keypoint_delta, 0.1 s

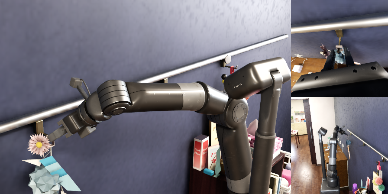R -234 444 989, -72 60 34, 43 0 90, 29. Camera 908, 0 32 95, 100 -1 0

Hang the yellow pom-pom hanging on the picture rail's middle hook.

R531482492
